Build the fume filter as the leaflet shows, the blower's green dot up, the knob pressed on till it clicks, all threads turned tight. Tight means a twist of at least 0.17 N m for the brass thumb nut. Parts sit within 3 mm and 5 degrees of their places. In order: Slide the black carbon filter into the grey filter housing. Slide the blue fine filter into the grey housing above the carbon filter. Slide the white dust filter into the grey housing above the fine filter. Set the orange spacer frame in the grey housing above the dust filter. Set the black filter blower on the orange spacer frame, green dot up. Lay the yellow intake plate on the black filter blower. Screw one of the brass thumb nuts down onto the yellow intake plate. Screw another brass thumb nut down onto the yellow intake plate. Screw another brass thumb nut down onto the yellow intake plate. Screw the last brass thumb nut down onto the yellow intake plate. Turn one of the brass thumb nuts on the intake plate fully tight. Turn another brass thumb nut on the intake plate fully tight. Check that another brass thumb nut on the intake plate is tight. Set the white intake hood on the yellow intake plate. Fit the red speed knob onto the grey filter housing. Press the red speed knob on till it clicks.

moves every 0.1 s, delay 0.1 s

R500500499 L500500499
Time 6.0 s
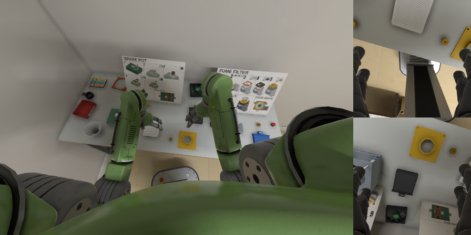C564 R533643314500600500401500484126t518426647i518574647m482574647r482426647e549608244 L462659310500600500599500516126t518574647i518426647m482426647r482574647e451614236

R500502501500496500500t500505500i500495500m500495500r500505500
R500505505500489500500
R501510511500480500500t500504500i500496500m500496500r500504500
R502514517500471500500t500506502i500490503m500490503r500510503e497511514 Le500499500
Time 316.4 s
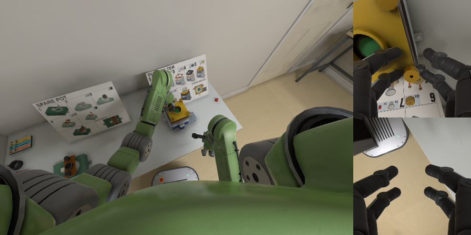C564 R540667288500600500517500599037t518473646i518526647m482526646r482474646e554631216 L485673349500600500401500485029t518522646i518478647m482477647r482523647e463624276

L499500498500503500500t500495500i500506500m500505500r500495500
L499499499t500495500i500505500m500501500r500499500
L499499499500506500500t500499500i500502499m500503499r500497499
L495499499500524500500t500497498i500507497m500510496r500491497
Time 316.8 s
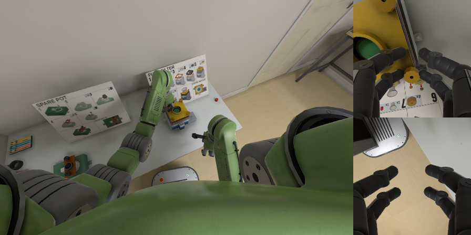C564 R540667288500600500517500599037t518473646i518526647m482526646r482474646e554631216 L485673349500600500401500488014t518515646i518485647m482481647r482519647e463624276

L492500500500544499500t500493496i500513494m500517493r500484494
L491500502500553499500t500489495i500517492m500521491r500479491
L492499503500555500500
L493499505500556500500t500498499i500503499m500516494r500484494
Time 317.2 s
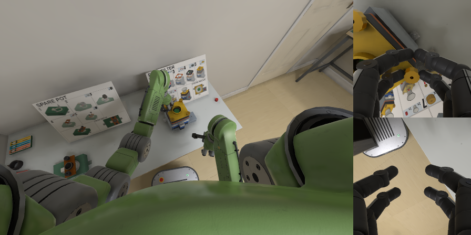C564 R540667288500600500517500599037t518473646i518526647m482526646r482474646e554631217 L482673349501600500408501539000t518509643i518496642m482482646r482517646e462623276

L495499506500557500500t500505502i500493503m500506498r500494498
L496499507501557500500t500506502i500492503m500505499r500495499
L498499507501556500500m500505499
L500499507500556500500t500497499i500503499m500512496r500488496
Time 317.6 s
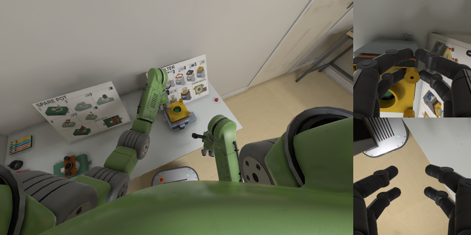C564 R540667288500600500517500599037t518473646i518526647m482526646r482474646e554631216 L480673352500600500465501594004t518512645i518492644m482482646r482518647e461620277

L502499507500556500500t500491496i500512494m500519492r500480492
L504499507500556500500t500491496i500513494m500520491r500478491
L505499506500556500500m500519492
L507499505500556499500t500502501i500498501m500510497r500488496
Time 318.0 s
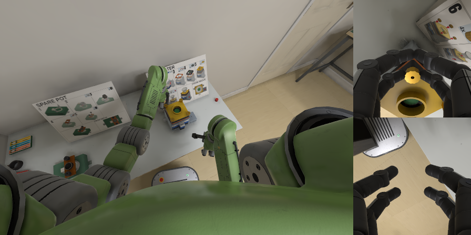C564 R540667287500600500517500599037t518473646i518526647m482526646r482474646e554631216 L480673355500600499544501590000t518508643i518496642m482484646r482519647e462616281

L509499503500556499500t500506503i500492504m500503499r500494499
L509499501501556500500r500494498
L509499499500556500500t500502501i500498501m500508497r500491497
L509499498500556500500t500494497i500508496m500516494r500483493
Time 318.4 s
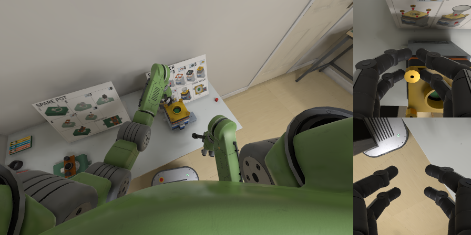C564 R540667287500600500517500599037t518473646i518526647m482526646r482474646e554631216 L483673357500600500595500531007t518513645i518491645m482482647r482519647e463612283

L508499498500556499500t500490495i500514493m500520491r500479491
L508499496500556499500t500492497i500511495
L507499495500553500500t500498500i500503499m500516494r500484494
L504499496500534500500t500505502i500493503m500506498r500494498
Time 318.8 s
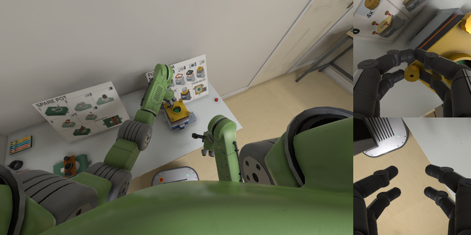C564 R540667287500600500517500599037t518473646i518526647m482526646r482474646e554631216 L486673357500600500588500452000t518508643i518497642m482483646r482517646e465610283

Lt500506502i500492503m500505499r500495499
hold
L500499499500500500500t500497499i500503499m500512496r500488496
Lt500491496i500513494m500520492r500481492
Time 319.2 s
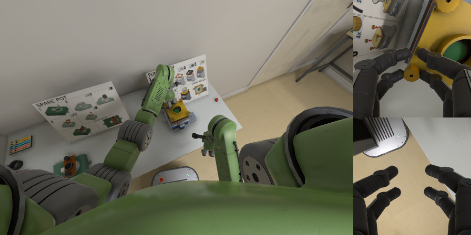C564 R540667288500600500517500599037t518473646i518526647m482526646r482474646e554631216 L487673357500600500570500428008t518514645i518490645m482481647r482518647e465609283

Lt500491496i500514494m500521491r500480491
Li500509496
Li500505497m500519492r500481492
L500499499500499500500t500498499i500503498m500517493r500484493
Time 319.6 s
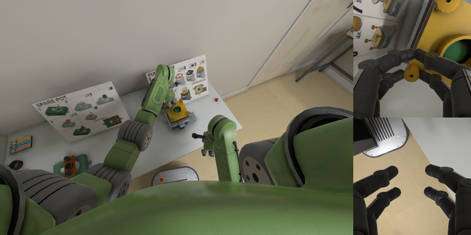C564 R540667288500600500517500599037t518473646i518526647m482526646r482474646e554631216 L487673356500600500569500428000t518509643i518497642m482482646r482517646e465609282

L499499499500498500500t500505501i500494502m500509497r500492497
L496499498500485500500t500512503i500484504m500499500r500502500
Re500501500 L492499495500462500500t500513503i500482504m500495500r500505500e496502495
L491499492500446500500i500486503r500505500
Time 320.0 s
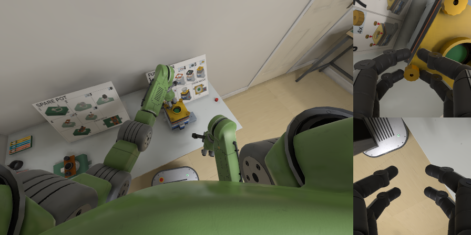C564 R540667287500600500517500599037t518473646i518526647m482526646r482474646e554631216 L486673356500600500580500440014t518517645i518487645m482481647r482519646e465609282

L493499490500441500500i500493501m500496500
L496499492500440500500m500499500
L498500495500440500500
L499500498500440500500
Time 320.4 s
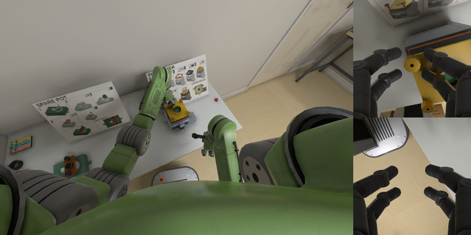C564 R540667288500600500517500599037t518473646i518526647m482526646r482474646e554631216 L484673353500600500598500521029t518523646i518477646m482477646r482523646e463613279

L500500499500440500500
L500499499500440500500
L500499499500440501500
L499499499500440500500
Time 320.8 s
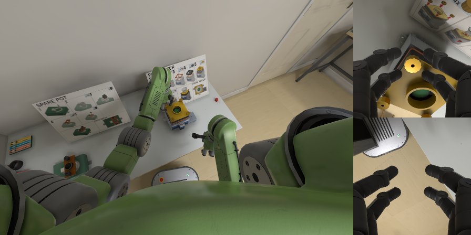C564 R540667288500600500517500599037t518473646i518526647m482526646r482474646e554631216 L484673353500600500547500588030t518523646i518477646m482477646r482523646e463616279

L500499499500440500500
L499499499500440500500
L500500499500440500500
L500500499500440500500
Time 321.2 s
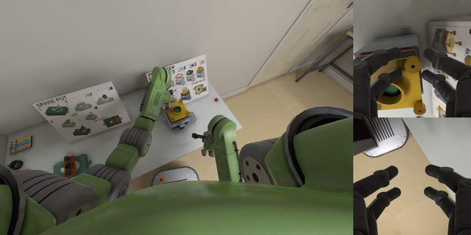C564 R540667288500600500517500599037t518473646i518526647m482526646r482474646e554631216 L484673353500600500474500597030t518523646i518477646m482477646r482523646e463618279

L500499499500440500500
L499499499500440500500
L499499499500440500500
L500499499500440500500
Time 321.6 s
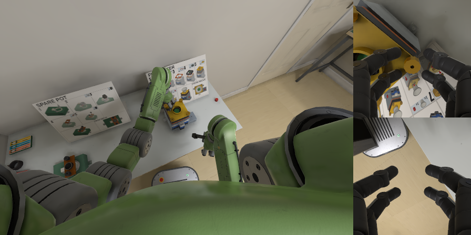C564 R540667288500600500517500599037t518473646i518526647m482526646r482474646e554631216 L484673353500600500405500532030t518523646i518477646m482477646r482523646e463621279

L500500499500440500500
L500500499500440500500
L499499499500440500500
L497499499500440500500
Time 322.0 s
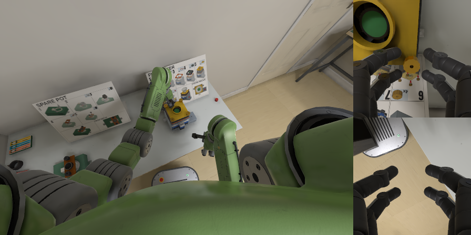C564 R540667288500600500517500599037t518473646i518526647m482526646r482474646e554631216 L484673353500600500414500448030t518523646i518477646m482477646r482523646e463623280

L493499501500440500500
L490500500500440500500
L489499496501440500500
L491499495501453500500
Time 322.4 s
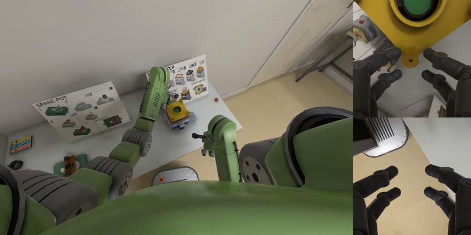C564 R540667288500600500517500599037t518473646i518526647m482526646r482474646e554631216 L481673353500600500484500401030t518523646i518477646m482477646r482523646e462624280

L495500496500477500500
L498499498500494500500
L500499499
hold
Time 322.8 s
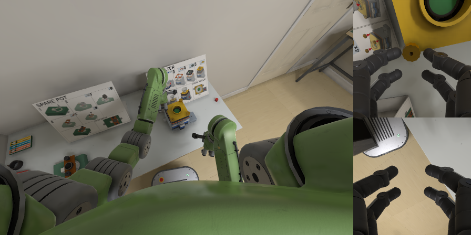C564 R540667288500600500517500599037t518473646i518526647m482526646r482474646e554631216 L480673352500600500516500401030t518523646i518477646m482477646r482523646e461626279

Lt500495500i500505500m500505500r500495500
L499500499500502500500t500490500i500510500m500510500r500490500
Lt500497500i500505499m500505499r500495499
L499500499500502500500t500494497i500511496m500511496r500489496
